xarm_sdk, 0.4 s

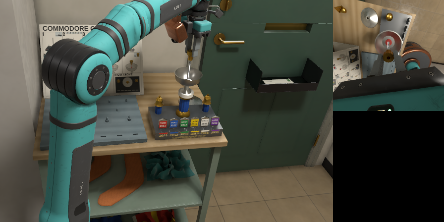R 619 -315 1086, 0 0 -100, -78 -63 0, 27. Camera -502 -244 1590, 82 0 -57, 5 -100 8
arm.set_servo_cartesian([619.3, -315.3, 1085.9, -180.0, 0.1, -51.1])
arm.set_gripper_position(209)

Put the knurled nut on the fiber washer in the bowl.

arm.set_servo_cartesian([619.9, -315.3, 1072.3, -179.9, -0.3, -51.1])
arm.set_gripper_position(8)
